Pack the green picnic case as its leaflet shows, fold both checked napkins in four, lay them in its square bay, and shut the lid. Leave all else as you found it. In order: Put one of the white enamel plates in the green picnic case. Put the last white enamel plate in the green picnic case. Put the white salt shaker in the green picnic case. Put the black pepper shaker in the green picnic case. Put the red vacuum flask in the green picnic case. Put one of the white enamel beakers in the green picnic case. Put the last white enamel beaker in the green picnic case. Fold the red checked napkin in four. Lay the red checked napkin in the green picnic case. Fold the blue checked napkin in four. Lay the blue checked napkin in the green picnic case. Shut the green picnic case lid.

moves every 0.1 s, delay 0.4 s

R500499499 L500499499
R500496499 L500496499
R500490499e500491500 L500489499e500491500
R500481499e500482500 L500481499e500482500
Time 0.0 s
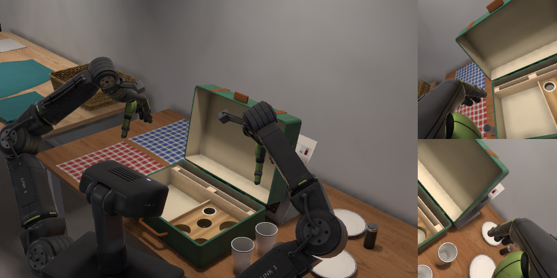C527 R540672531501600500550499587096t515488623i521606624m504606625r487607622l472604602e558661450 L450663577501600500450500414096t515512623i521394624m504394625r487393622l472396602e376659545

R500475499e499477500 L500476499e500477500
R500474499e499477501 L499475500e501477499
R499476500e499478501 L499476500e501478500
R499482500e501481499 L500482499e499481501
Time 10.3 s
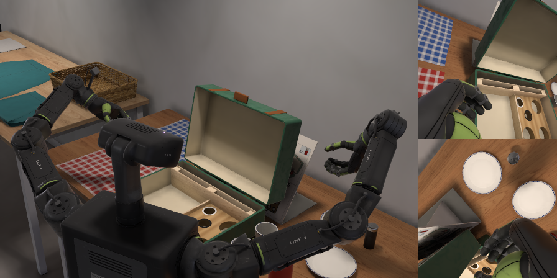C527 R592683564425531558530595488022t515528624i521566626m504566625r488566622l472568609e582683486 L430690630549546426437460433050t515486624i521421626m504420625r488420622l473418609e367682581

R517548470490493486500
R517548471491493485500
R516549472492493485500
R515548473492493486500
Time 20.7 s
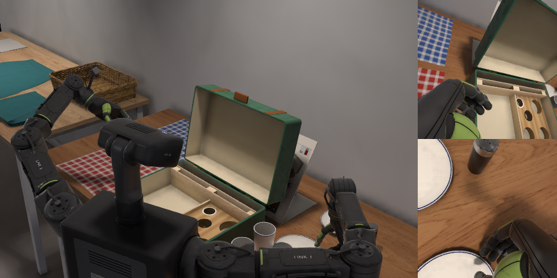C527 R589748544445582518578557475021t515528624i521565625m504565626r487566622l472568609e586695465 L430690630549546426437460433050t515486624i521421626m504420625r488420622l473418609e367682581

R500504499
R499505499500500500500
R499505499
R500504499
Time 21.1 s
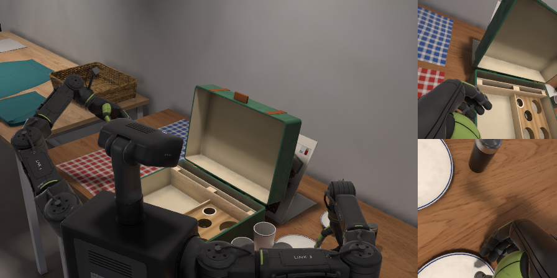C527 R589750544445582518578557475021t515528624i521565625m504565626r487566622l472568609e586696465 L430690630549546426437460433050t515486624i521421626m504420625r488420622l473418609e367682581

R500504499
R500504499
R500499499m500501500
Rm500503500
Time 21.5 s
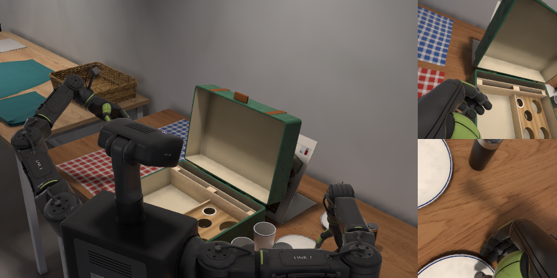C527 R589752544446582518578557474021t515528624i521565625m504565626r487566622l472568609e586697465 L430690630549546426437460433050t515486624i521421626m504420625r488420622l473418609e367682581

hold
hold
hold
Rm501502501
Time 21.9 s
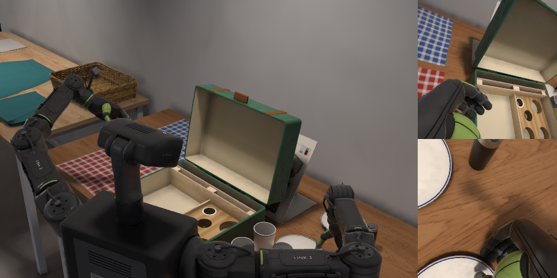C527 R589753544446582518578557474021t515528624i521565625m504564625r487566622l472568609e586697465 L430690630549546426437460433050t515486624i521421626m504420625r488420622l473418609e367682581

hold
R497499500
R495499501m500502501
R493500502
R493500502
R495500501
hold
R499500499
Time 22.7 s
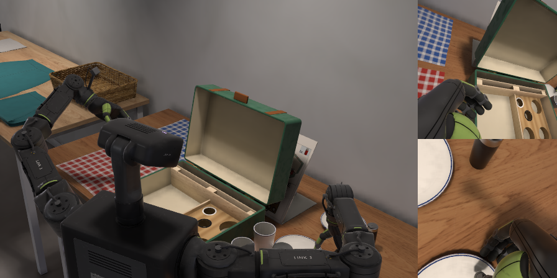C527 R588753544446582518578557474022t515528624i521565625m505566625r487566622l472568609e586697465 L430690630549546426437460433050t515486624i521421626m504420625r488420622l473418609e367682581

hold
Rt500503500i500497500m499497500r500496500l500496500
Rt500504500i500495500m500495500r500495500l500495500
R500501499t500504500i500495500m500494500r500495500l500495500
R501501499t500504500i500495500m500494500r500495500l501494500
R501501498t500504500i500501500m500494499r500495500l501494500
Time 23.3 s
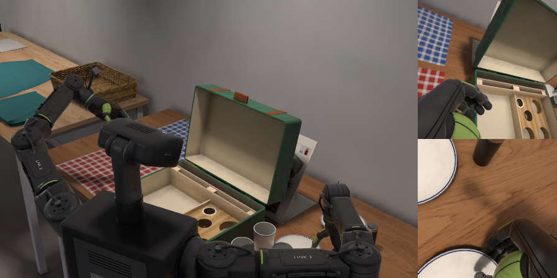C527 R586753545446582518578557474022t515528624i521565625m504566626r487566622l472568609e586697466 L430690630549546426437460433050t515486624i521421626m504420625r488420622l473418609e367682581

R501501498t500504500i500502500m500500499r500494500l500495500
R501501499t500504500r500494500l500495500
R501502499t500504500m500502500r500495500l500495500
R501502499t500504500
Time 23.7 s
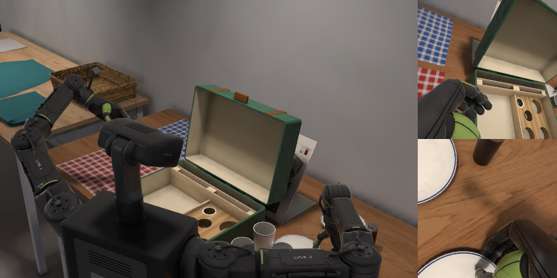C527 R586753545446582518578557474012t515533624i521560626m504560626r487560622l472561609e586697466 L430690630549546426437460433050t515486624i521421626m504420625r488420622l473418609e367682581

R501502499t500504500r500500499
Rt500504500
Rt501511496i500496499m500499500r500502500l500504500
Rt503525488i499488496m500496498r500501500
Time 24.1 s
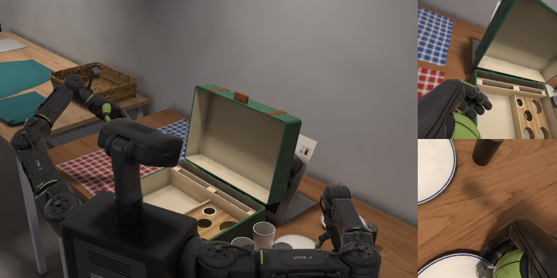C527 R587754545446582518578557475006t515538624i521560625m504557624r487553622l472554609e586697466 L430690630549546426437460433050t515486624i521421626m504420625r488420622l473418609e367682581

Rt505536479i499481492m500492497r501499499
Rt505533480m501491496
Rt505532481i499482492m501490495r501495498l500499500
R502500498
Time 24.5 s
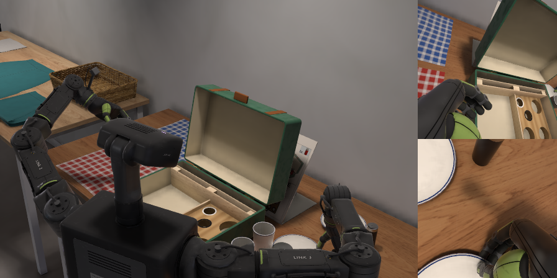C527 R587754545446582518578557475002t515541624i521559625m504557624r487554622l473554609e586697466 L429690630549546426437460433050t515486624i521421626m504420625r488420622l473418609e367682581

R504498498r500496498
R506492498
R506486498
R506482497
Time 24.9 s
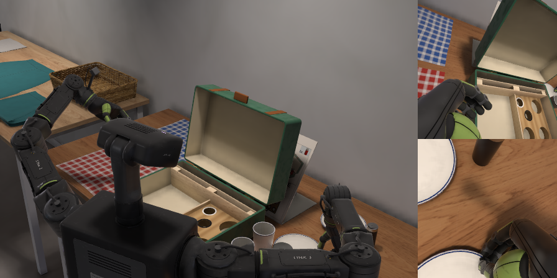C527 R587754545446582518578557475000t516545623i521557624m504557624r488554621l472556609e586697466 L429690630549546426437460433050t515486624i521421626m504420625r488420622l473418609e367682581

R505481498
R504484498t504531482i499481491m500490496r500499500
R502489499
R501494499m500491496r500499500
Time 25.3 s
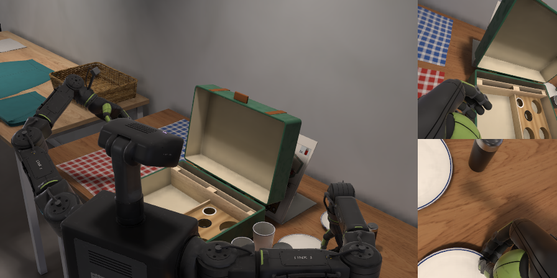C527 R589751544446582518578557474000t516545623i521557624m505556624r488552620l472555609e586697465 L430690630549546426437460433050t515486624i521421626m504420625r488420622l473418609e367682581

R500497500
hold
hold
R499493499499499497500
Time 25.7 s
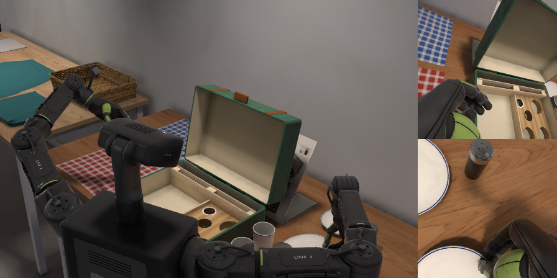C527 R591745544446582518578557474000t516544623i519557624m504555623r488551620l472555609e586695465 L430690630549546426437460433050t515486624i521421626m504420625r488420622l473418609e367682581

R499486499498497492500t503531482
R498476500497494486500
R497469501496492482500
R496464501496490478500
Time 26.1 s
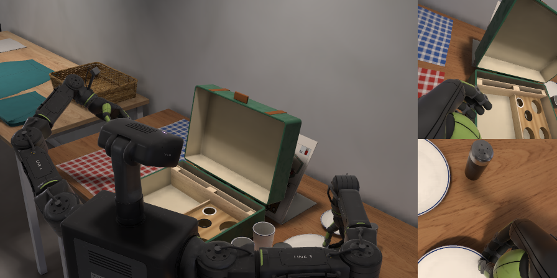C527 R591745544446582518578557474000t516544623i519557624m503554623r488550620l472555609e586695465 L430690630549546426437460433050t515486624i521421626m504420625r488420622l473418609e367682581

R495463501496488476500
R495463501497486476500
R496463500498485477500t502530483i501480491e497483504
R496464499499485478500
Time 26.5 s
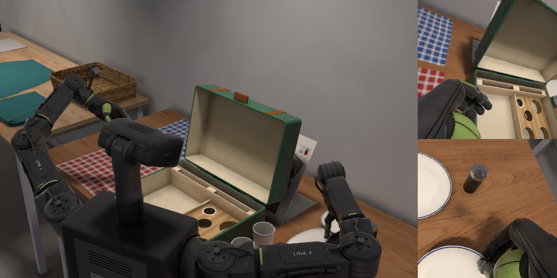C527 R591736544461592510589540479000t516544623i519557624m503554623r488550620l472555609e586692468 L430690630549546426437460433050t515486624i521421626m504420625r488420622l473418609e367682581

R494464499501484480500
R487466502504484483500
R479468504506485486500t502531482i499482491
R469470508508486489500
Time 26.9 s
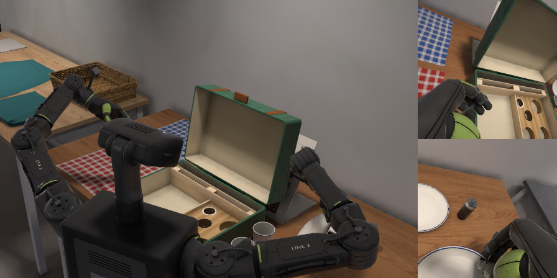C527 R591721544495600501600505497000t516544623i519557624m503554623r488550620l472555609e585685470 L430690630549546426437460433050t515486624i521421626m504420625r488420622l473418609e367682581

R461471511509486491500i496484492r501498499
R457472513510486492500i493488495r501496498e493478509
R457473513510486493500i495486494r501495498e491474509
R458476516509488494500i499482492r500497499e489472513
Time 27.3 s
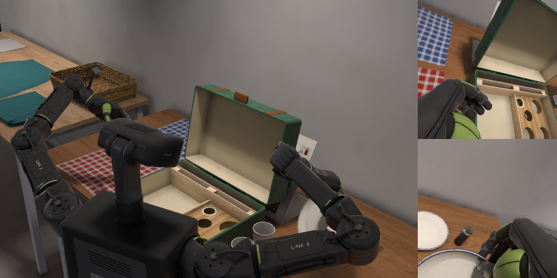C527 R585705546523597510595476521000t516543623i526555624m504555624r487552621l472555609e584681469 L430690630549546426437460433050t515486624i521421626m504420625r488420622l473418609e367682581

R459480521509489495500e487475521
R461485527507491497500e484475527
R463489532506493498500t503532482i494484492r501495498e480474531
R464492535506494498500e478479536
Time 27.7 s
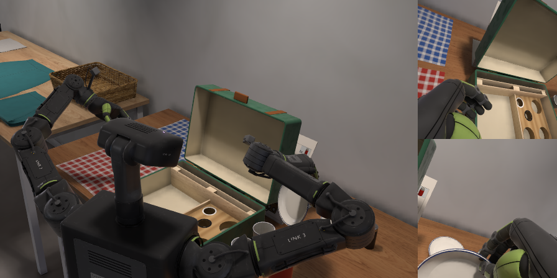C527 R569694552530592527586462534000t514544623i522557624m503555623r488551620l472555609e582673472 L430690630549546426437460433050t515486624i521421626m504420625r488420622l473418609e367682581

R464493536505494498500
R464493536505494498500i499481491r500498499
R464493536505494498500
R464493536506494498500
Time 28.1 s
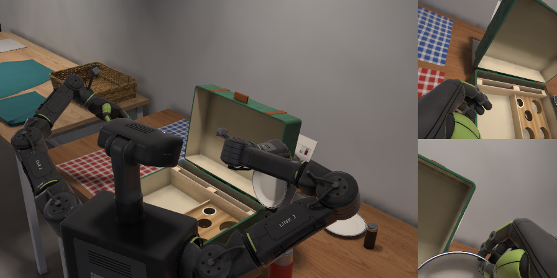C527 R550687566531586541578452541000t514543623i522556624m503555624r488551620l472555609e575661484 L430690630549546426437460433050t515486624i521421626m504420625r488420622l473418609e367682581

R465494536506494499500t503532482i494484492r501496498
R463499536505494499500
R461503536505495499500t504532482m501491495r501494497
R459507536506495498500
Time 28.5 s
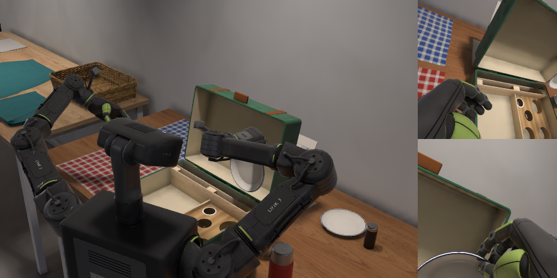C527 R534685583530582550572447544000t515543623i526554624m504555624r487552621l472555609e565656500 L429690630549546426437460433050t515486624i521421626m504420625r488420622l473418609e367682581

R458511536506494499500
R458513536505494499500i499481491m501492496r501497499
R460513535505495499500
R466515529505495499500e471523527
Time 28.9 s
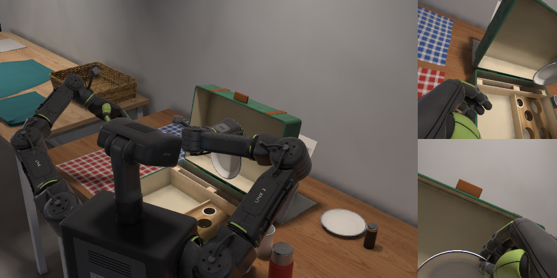C527 R517685600527577557568442545000t514543623i521556624m504554623r488550620l472555609e552656515 L429690630549546426437460433050t515486624i521421626m504420625r488420622l473418609e367682581

R474517521504496499500e481531524
R486515511503498500500t505531483r500500499e491528516
R495510504e497519509
R500505500
